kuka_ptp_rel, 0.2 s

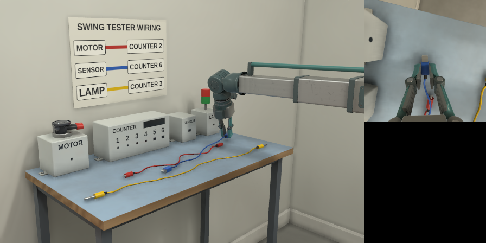R joints -4 89 146 190 -20 -85 79, 865 -13 35, 10 -33 -94, -96 -29 0, 15. Torso joints 571. Base. Camera -83 1112 426, 71 -66 -23, -68 -73 0

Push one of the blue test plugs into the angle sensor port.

PTP_REL {A1 -0.10, A2 1.22, A3 -3.9, A4 -4.2, A5 0.84, A6 1.14, A7 -7.35}
GRIP(0.4)
